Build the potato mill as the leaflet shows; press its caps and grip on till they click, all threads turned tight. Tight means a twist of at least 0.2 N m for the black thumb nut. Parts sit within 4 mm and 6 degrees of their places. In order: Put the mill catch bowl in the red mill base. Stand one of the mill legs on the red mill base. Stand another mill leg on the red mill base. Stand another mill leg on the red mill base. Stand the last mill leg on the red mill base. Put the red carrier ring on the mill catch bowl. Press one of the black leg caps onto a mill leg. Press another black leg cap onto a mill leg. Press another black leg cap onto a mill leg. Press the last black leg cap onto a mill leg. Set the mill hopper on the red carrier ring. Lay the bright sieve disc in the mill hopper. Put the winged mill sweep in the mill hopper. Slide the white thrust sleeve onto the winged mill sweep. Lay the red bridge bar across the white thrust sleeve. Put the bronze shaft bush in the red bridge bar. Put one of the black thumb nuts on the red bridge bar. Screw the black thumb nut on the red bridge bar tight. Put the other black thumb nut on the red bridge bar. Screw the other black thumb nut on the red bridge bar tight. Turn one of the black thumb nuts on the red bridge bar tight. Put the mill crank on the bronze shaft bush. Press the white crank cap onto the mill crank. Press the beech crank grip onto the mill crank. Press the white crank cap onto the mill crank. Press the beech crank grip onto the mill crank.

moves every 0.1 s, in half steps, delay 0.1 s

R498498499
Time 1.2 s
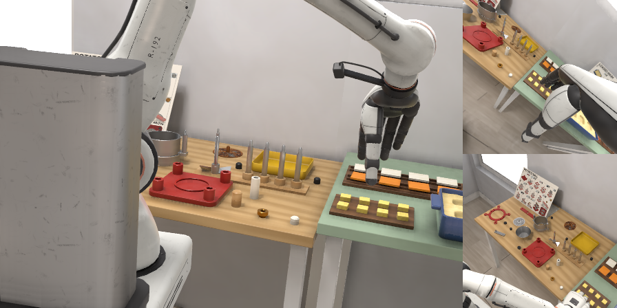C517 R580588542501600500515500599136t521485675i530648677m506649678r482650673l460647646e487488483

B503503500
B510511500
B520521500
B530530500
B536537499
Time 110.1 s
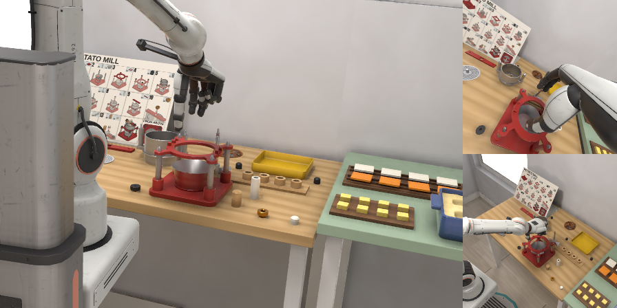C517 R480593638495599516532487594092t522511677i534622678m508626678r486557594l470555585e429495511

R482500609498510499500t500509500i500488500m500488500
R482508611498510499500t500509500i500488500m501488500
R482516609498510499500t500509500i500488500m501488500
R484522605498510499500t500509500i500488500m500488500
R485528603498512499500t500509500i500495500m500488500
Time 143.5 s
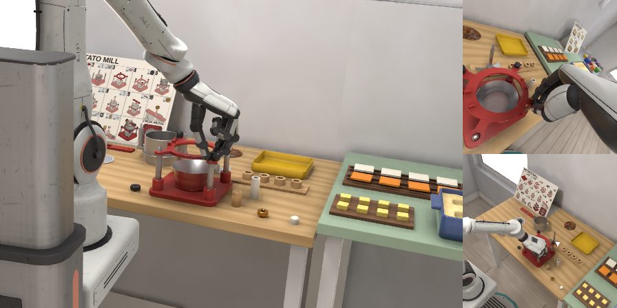C517 R499610612503600502593496535007t521550677i534580678m509577678r485561580l469560572e431495513

R499518497
R499520497
hold
Ri496483493m498485492
hold
hold
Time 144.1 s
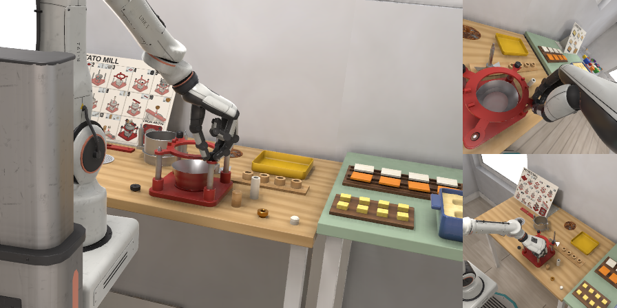C517 R499610612504600501593496536006t521550676i534580678m508576677r485561580l469560572e431495514

hold
R499510497t502518494i498491497m500493497
R501506498t501500500i500499500m501500500
R501500498t500499500i500501500m500501500
R500496500t500499500i500501500m500501500
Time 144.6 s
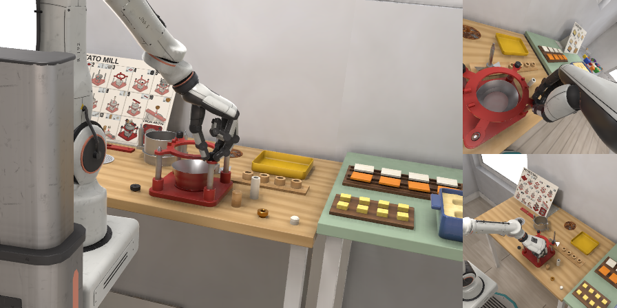C517 R499610612504600501593496535009t521549677i535581678m508576677r485561580l469560572e431495513

R500496500t500499500i499502500m500502500
Rt500498500i499502500m500502500
Rt500492499i500508499m500512500r500499502l501497503
Rt500491500i499511499m501517500r500497509l500498504
Rt500495500i500507500m501512501r500499507l501497508
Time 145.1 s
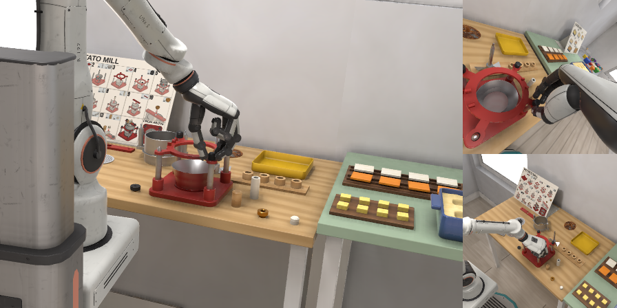C517 R499610612504600501593496535022t521543676i534587678m508585677r485560581l469558574e431495513

Rm501504500r500499504l501499505
R498494499t500499500i500501500m500501500r500500503
R497472501500498500500m500501500r500500503l501500502
R490448506500494500500r500500503l501500502
R462444520500486500500r500500503l500500502
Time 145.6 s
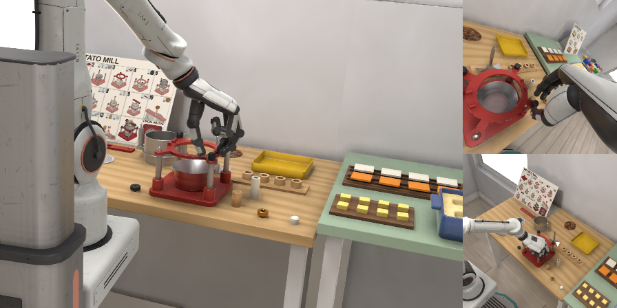C517 R498604612504600501593496537034t521539677i534594678m509594678r486558590l470556581e429495510

R431452535500476500500r500500503l500500503
R414464544499470502500r500499502
R408472548498468504500r500499502
R407478549498468504500l501499501
R407478549501468503500
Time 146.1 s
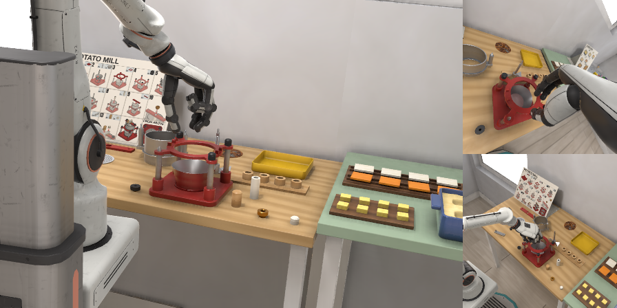C517 R478595622504600501582496557034t521539677i534594678m509594678r486557593l469556584e429496505

R407480549500468504500
R404480550500468504500
R404482550500468504500
R407482549500468504500
R407484549500468504500
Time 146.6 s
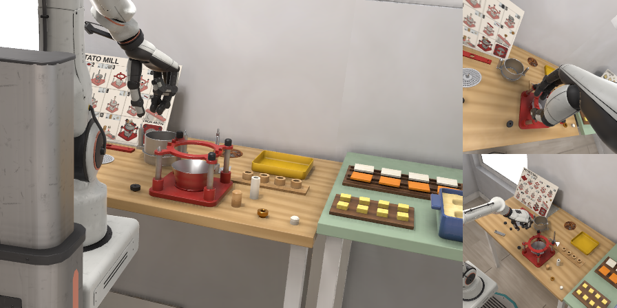C517 R452589636503600500562498579034t521539677i534594678m509594678r486557594l470555585e431496507

R407486549500468504500
R405486548500470504500
R404484550501468503500
R407486549501468503500
R411490547502470505500
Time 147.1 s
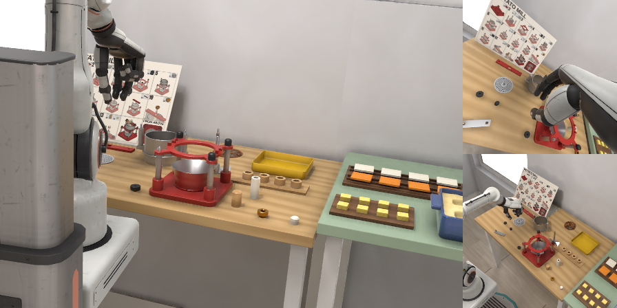C517 R426585649503600500536499593034t521539677i534594678m509594678r486557594l470555585e432495516

R422494542502474505500
R439496533501480503500
R454500525501484503500
R469502515503490504500
R485502506503494504500
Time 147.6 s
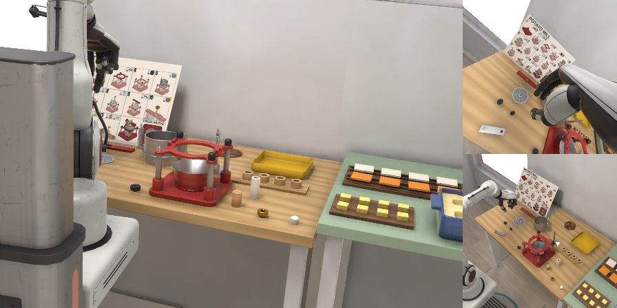C517 R409584658502600499517500599034t521539677i534594678m509594678r486557594l470555585e429496527

hold
R503500499
hold
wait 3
R504498497
hold
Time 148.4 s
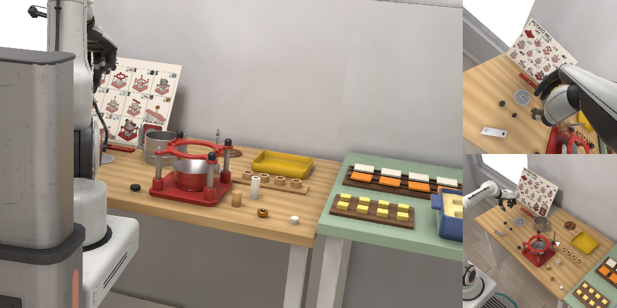C517 R407585659500600500515500599034t521539677i534594678m509594678r486557594l470555585e429496527

hold
hold
R501500498
R501508498e500510500
R501520498e500522500
R502532496e500534500
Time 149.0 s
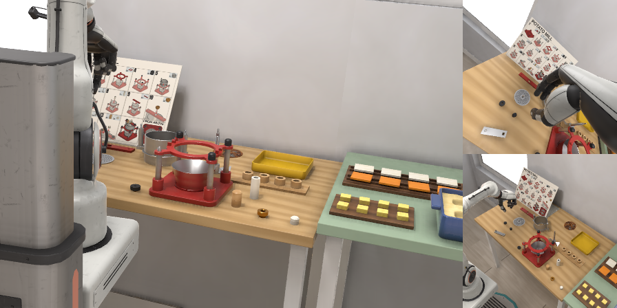C517 R407586659500600500515500599034t521539677i534594678m509594678r486557594l470555585e429497527

R501540498e500540500
R501548498e499542502
R501550498e499542502
R501542498e500542500
R501538498e500542500
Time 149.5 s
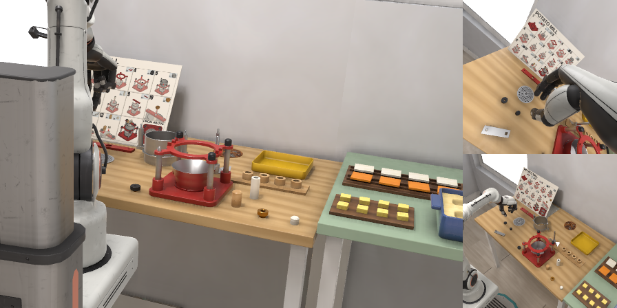C517 R407599659500600500515500599034t521539677i534594678m509594678r486557594l470555585e429507528

R501538498e500542500
R501540498e500542500
R501540498e500542500
R501542498e500542500
R503538499e500542500
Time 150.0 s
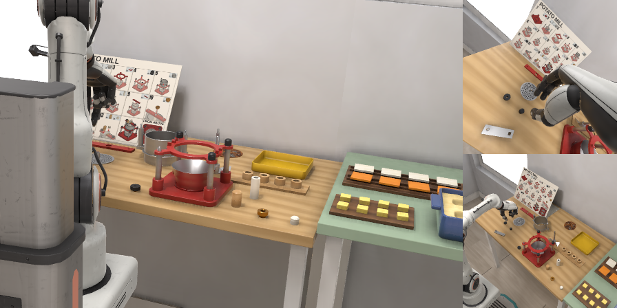C517 R407611659500600500515500599034t521539677i534594678m509594678r486557594l470555585e429521528

R503538499e500542500
R501538498e500540500
R502540496e500540500
R501536498e500540500
R501538498e500542500
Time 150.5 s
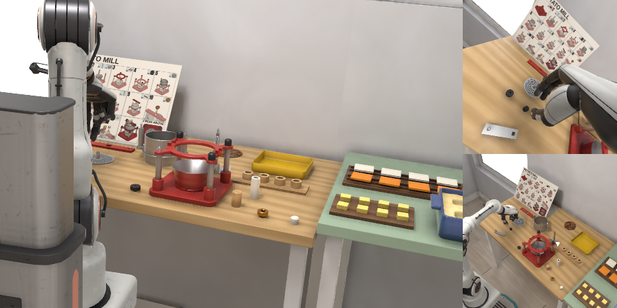C517 R407621659500600500515500599034t521539677i534594678m509594678r486557594l470555585e429530528

R501540498e500542500
R501540498e500542500
R501536498e500542500
R501532498e501542498
R501524498e501538498
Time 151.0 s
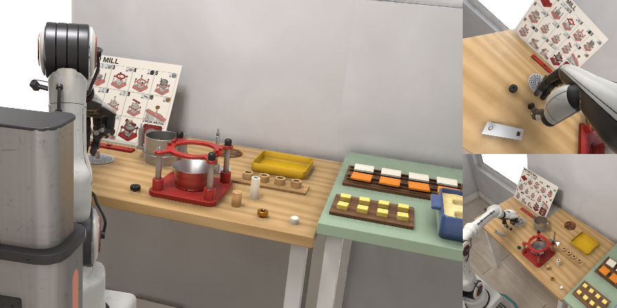C517 R407632659500600500515500599034t521539677i534594678m509594678r486557594l470555585e429541528

R501512498e501522498
hold
hold
hold
hold
hold
